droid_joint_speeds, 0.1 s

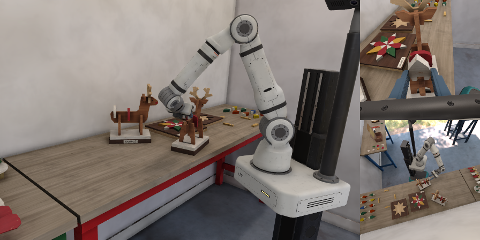R joints 27 20 122 -57 77 144, 305 -328 188, -62 -61 -50, -69 72 -2, 39. Torso joints 434. Base. Camera 810 793 490, -38 -89 -26, -92 38 5

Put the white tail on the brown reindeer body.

[0.00, 0.04, 0.01, -0.01, -0.03, 0.05, 1.00, 0.000, 0.000, 0.000, 0.00]
